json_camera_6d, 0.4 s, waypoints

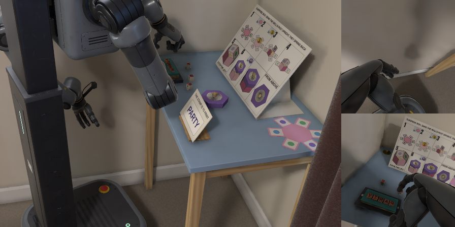R -15 -249 1574, -23 63 74, 97 10 22, 36, tips 17 10 113, 27 82 114, 6 44 75, -13 40 66. L -340 43 1805, 48 83 27, 42 5 -90, 96, tips 17 13 122, 29 -106 123, 6 -107 125, -18 -107 121. Camera 1609, 5 -82 -57
{"right": {"position": [-0.015, -0.249, 1.574], "rotation": [-0.066, -0.768, 0.637, 0.971, 0.097, 0.218], "gripper": 0.036, "thumb": [0.017, 0.010, 0.113], "index": [0.027, 0.082, 0.114], "middle": [0.006, 0.044, 0.075], "ring": [-0.013, 0.040, 0.066]}, "left": {"position": [-0.340, 0.043, 1.805], "rotation": [0.767, -0.550, 0.330, 0.425, 0.051, -0.904], "gripper": 0.096, "thumb": [0.017, 0.013, 0.122], "index": [0.029, -0.106, 0.123], "middle": [0.006, -0.107, 0.125], "ring": [-0.018, -0.107, 0.121]}}

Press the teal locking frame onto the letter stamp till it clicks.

{"right": {"position": [-0.017, -0.251, 1.565], "rotation": [-0.065, -0.764, 0.642, 0.971, 0.100, 0.218], "gripper": 0.037, "thumb": [0.017, 0.010, 0.113], "index": [0.028, 0.082, 0.114], "middle": [0.006, 0.044, 0.074], "ring": [-0.013, 0.040, 0.066]}, "left": {"position": [-0.340, 0.043, 1.805], "rotation": [0.768, -0.549, 0.330, 0.425, 0.051, -0.904], "gripper": 0.096, "thumb": [0.017, 0.013, 0.122], "index": [0.029, -0.106, 0.124], "middle": [0.006, -0.107, 0.125], "ring": [-0.018, -0.107, 0.121]}}
